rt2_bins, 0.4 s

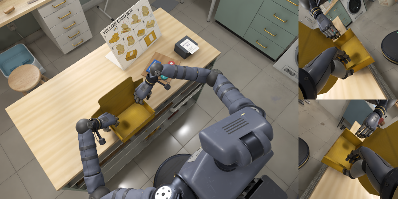R 533 -45 966, 0 0 -100, -2 100 0, 27, tips 15 26 124, 21 67 125, 4 68 125, -12 68 122, -28 70 109. L 527 195 967, 0 0 -100, -2 100 0, 27, tips 15 -26 125, 21 -68 125, 4 -67 125, -12 -68 122, -28 -70 109. Base. Camera 124 260 2025, 34 -28 -90, -66 -75 -1

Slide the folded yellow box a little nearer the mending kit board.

0 127 127 122 128 128 128 188 128 129 128 128 127 128 128 128 128 128 127 128 128 128 128 128 128 121 128 128 128 187 128 128 128 128 128 128 128 129 128 128 128 128 128 128 128 128 128 128
